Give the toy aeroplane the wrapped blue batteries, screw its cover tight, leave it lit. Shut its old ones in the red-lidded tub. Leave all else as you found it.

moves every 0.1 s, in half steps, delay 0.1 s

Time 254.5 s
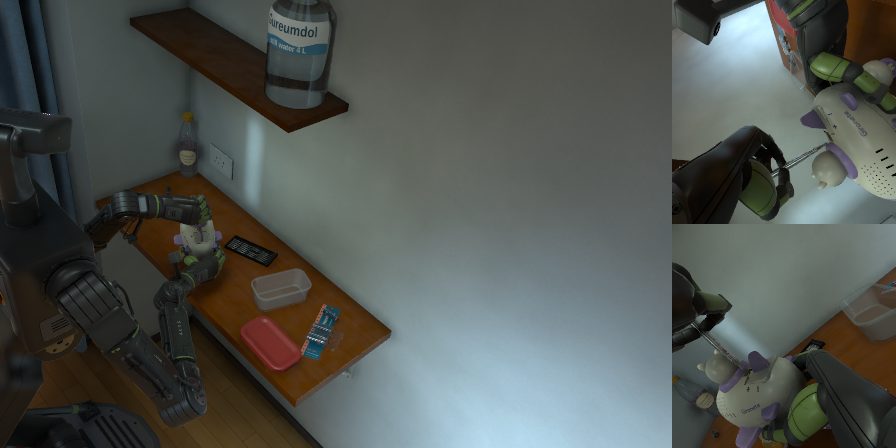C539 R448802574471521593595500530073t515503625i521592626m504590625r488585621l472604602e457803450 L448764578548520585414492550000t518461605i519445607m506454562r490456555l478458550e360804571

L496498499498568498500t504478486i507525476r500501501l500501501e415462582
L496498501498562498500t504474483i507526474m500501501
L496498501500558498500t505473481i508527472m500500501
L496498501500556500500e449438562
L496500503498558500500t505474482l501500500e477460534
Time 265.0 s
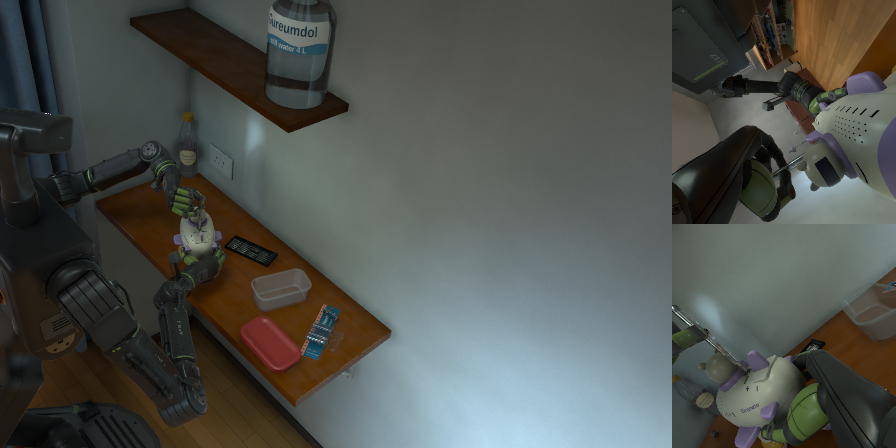C539 R448803574471521593595500530073t516503625i521592626m504590625r488585621l472604602e457803450 L449766575596520480522492597000t519463607i519446607m506455562r490457556l478458551e343784599

L500502500500520498500
L500502498500514500500
hold
Lt501488494i504515488
hold
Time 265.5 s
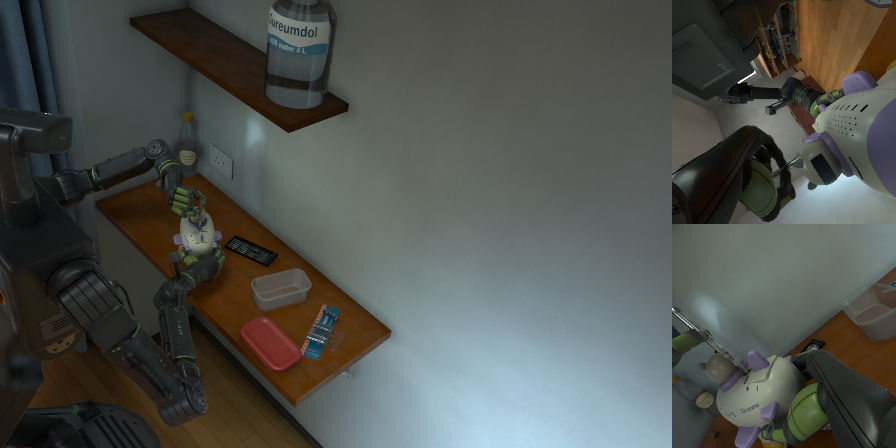C539 R448803574471521593595500530073t516503625i521592626m504590625r488585621l472604602e457803450 L449767574593520469533493594000t519463607i519446607m506455562r490457556l478458551e347783600

hold
L498506500496500501500
L498514502494496499500
L500512500496476499500
L498508498498452498500t503484492i504518485
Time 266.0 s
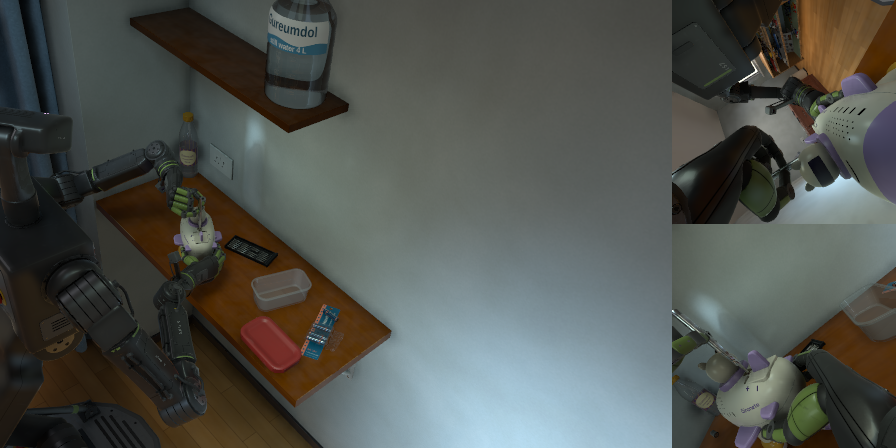C539 R448803574471521593595500530073t516503625i521592626m504590625r488585621l472604602e457803450 L448768575593519470532495595000t517463606i519446607m506455562r490457556l478458551e346784599

L495508497500440498500t504481490i505520483
L495508497500440498500t505478487i506522480
L498506498498446498500t505476485i506524477e447498500
L498506498498454498500t506474482i508526473
L499506496500458500500t506473481i508527472e487508492
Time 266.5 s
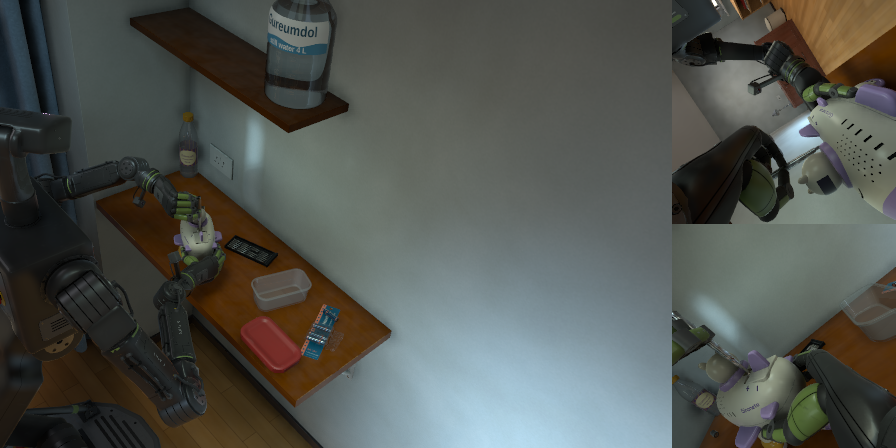C539 R448803574471521593595500530073t516503625i521592626m504590625r488585621l472604602e457803450 L448767576597516517484497599000t517462605i519445607m506455562r490457556l478458551e331787598

L499506494498456500500
L499506492498456500500t506474482
L499506494498452500500
L501506496496444501500e567586393
L502506498496438501500
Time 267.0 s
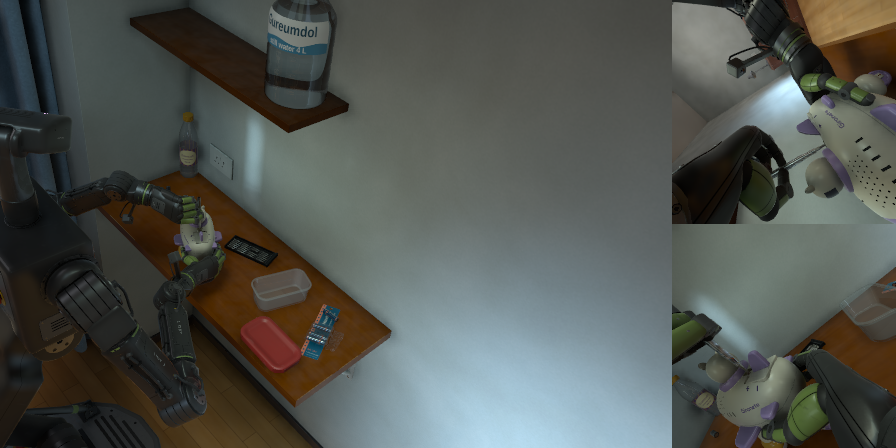C539 R448803574471521593595500530073t516503625i521592626m504590625r488585621l472604602e457803450 L448767576583515553447499585000t517461605i519445607m506455562r490457556l478458551e335797588

L500506498494436503500e580554387
L498506498494438503500e575524422
L498504500496438503500e573502459
L498504500498436502500e579484484
L498502498498436502500e582476484
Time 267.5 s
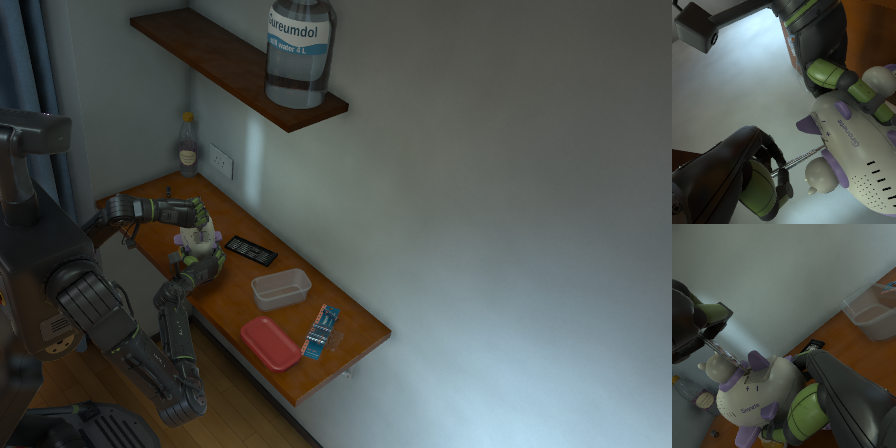C539 R448803574471521593595500530073t516503625i521592626m504590625r488585621l472604602e457803450 L447766578543519588410501543000t517461605i519445607m506455562r490457556l478458551e356808565

L498496498498448502500
L495482497498474502500
L498476498501506504500e513496492
L500484502503542508500t504477485i507526474l500500499e470508519
L503496504504568512500t504481489i506523478m500499498r499499498l500499499e439504554
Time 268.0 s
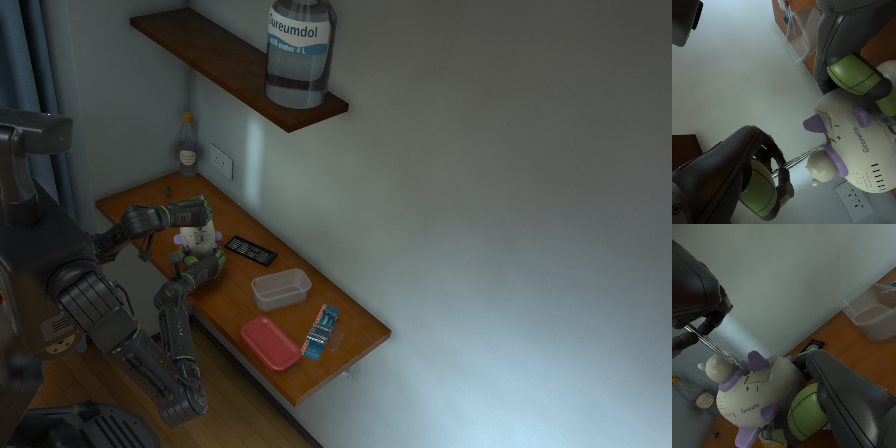C539 R448802574471521593595500530073t516503625i521592626m504590625r488585621l472604602e457803450 L446764578513521597401499513000t518461605i519445607m506455562r490457556l478458551e371804561

L501498504503574510500t503485492i505521482l500499498
L498498502503572504500t503486493i505520483l500499499
L496498501500570500500t504482490i506522480m500500501r500500501
L494498499498568498500t504478486i506524476l501501501e413462582
L496498501498562498500t504475483i507526473
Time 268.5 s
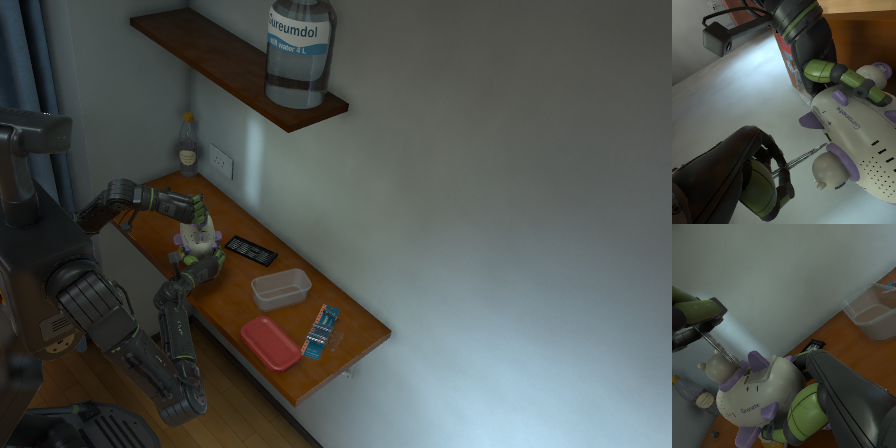C539 R448802574471521593595500530073t516503625i521592626m504590625r488585621l472604602e457803450 L449764577567520572428491569000t518462606i519445607m506454561r489456554l477457549e351801581

L496498501498558498500t505473482i508527472m500501501
L496498503498556500500e447436563
L496498503498556500500t505474482i508527471e473458536
L498498502498560498500e509490509
L498500500498564498500e538506496
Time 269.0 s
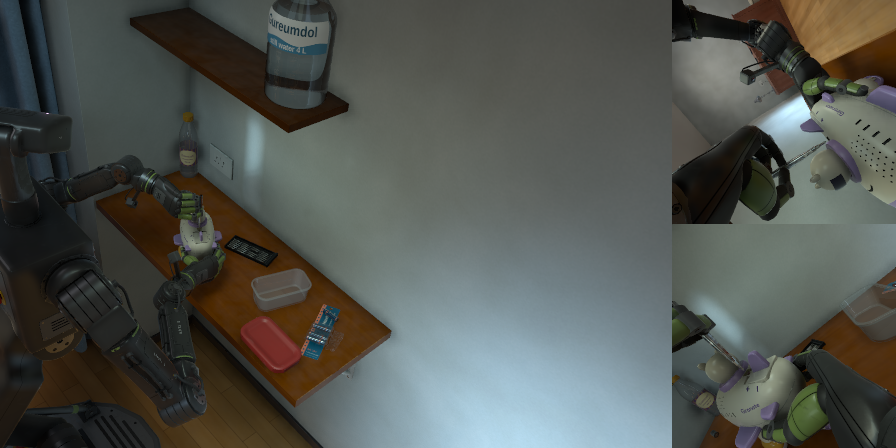C539 R448802574471521593595500530073t516503625i521592626m504590625r488585621l472604602e457803450 L449765576594521527475491596000t518461605i519445607m506455562r490457555l478458550e336788596

L497498496499566496500
L497498496499556496500
L498500498500542498500
L497502496500528500500t504477485i507526474
L497502496500516500500t504481488i507524477m500499498r500499499l500499499
